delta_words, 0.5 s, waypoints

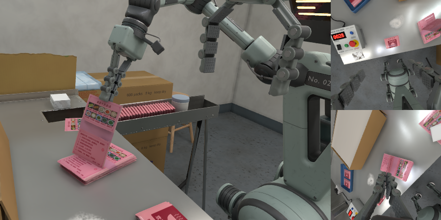R -122 194 610, -28 89 -37, 52 46 72, 2. L 110 81 366, 0 100 0, -57 0 83, 116. Camera 1121, 3 34 94, 100 -9 0

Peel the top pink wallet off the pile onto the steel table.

R left 15 up 21 near 6 tipaway 12 ccw 15 tipright 6 close 1 L right 0 tipaway 0
